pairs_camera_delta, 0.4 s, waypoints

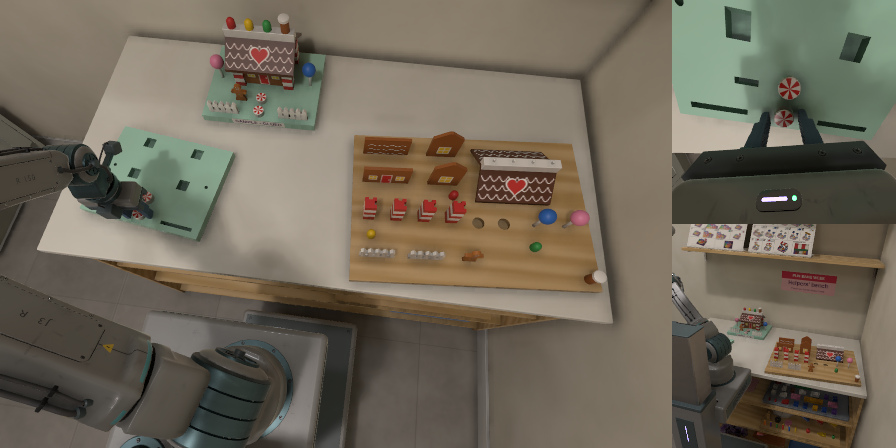R -462 -25 817, 0 34 94, 100 1 0, 39. Base. Camera 797, 0 -34 -94

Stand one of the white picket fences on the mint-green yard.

position x=+14 y=-7 z=-24 rotation rx=+0.4 ry=-0.5 rz=-2.5 | base forward=+0 left=+0 turn_left=+0.0
